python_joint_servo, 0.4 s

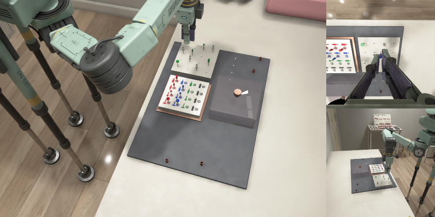R joints 35 109 -75 117 -67 94 -100, 584 191 898, 0 1 -100, -10 100 1, 5. Torso joints 563. Base. Camera 856 -524 1628, -27 48 -83, 92 40 -6
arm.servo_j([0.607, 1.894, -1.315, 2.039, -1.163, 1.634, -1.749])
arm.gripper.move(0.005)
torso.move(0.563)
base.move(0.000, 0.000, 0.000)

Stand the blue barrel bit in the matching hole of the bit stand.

arm.servo_j([0.819, 1.820, -1.308, 2.034, -1.207, 1.695, -1.967])
arm.gripper.move(0.000)
